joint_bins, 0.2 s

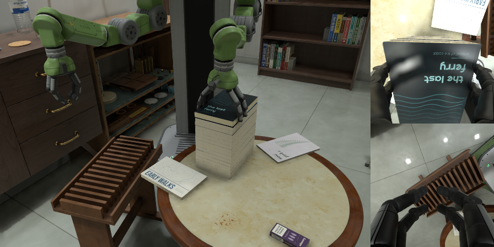R joints 28 -6 75 43 121 147 -46, 478 -410 725, 0 0 -100, -75 67 0, 15, tips 18 -16 146, 18 16 146, -18 15 147, -18 -15 147. L joints -9 -26 89 42 54 -138 128, 463 128 688, -5 -2 -100, -41 -91 4, 126, tips 19 76 145, 18 -75 145, -18 -75 145, -18 75 145. Torso joints 501. Base. Camera 1378 157 1150, -86 -15 -49, -15 99 -4

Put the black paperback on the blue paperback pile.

128 128 128 128 128 128 128 31 128 128 128 128 128 128 128 128 128 128 128 128 129 128 126 129 127 130 126 243 128 139 126 128 112 126 128 113 126 128 145 127 128 128 128 128
